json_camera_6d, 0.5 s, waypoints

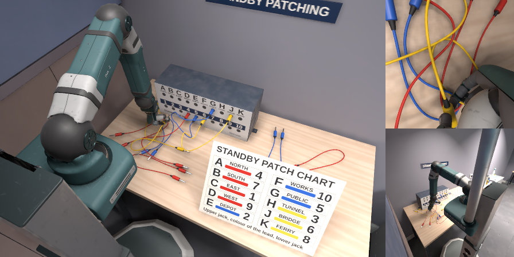R -128 -31 1232, 70 21 69, -72 24 66, 3, tips 19 33 106, 19 57 108, 7 45 62. Base. Camera 963, -5 -65 -76
{"arm": {"position": [-0.128, -0.031, 1.232], "rotation": [0.023, 0.948, -0.317, -0.717, 0.236, 0.656], "gripper": 0.003, "thumb": [0.019, 0.033, 0.106], "index": [0.019, 0.057, 0.108], "middle": [0.007, 0.045, 0.062]}, "base": [0.000, 0.000, 0.000]}

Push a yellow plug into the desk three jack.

{"arm": {"position": [-0.106, -0.050, 1.249], "rotation": [0.032, 0.942, -0.333, -0.713, 0.255, 0.653], "gripper": 0.000, "thumb": [0.019, 0.046, 0.100], "index": [0.021, 0.042, 0.099], "middle": [0.007, 0.045, 0.062]}, "base": [0.000, 0.000, 0.000]}
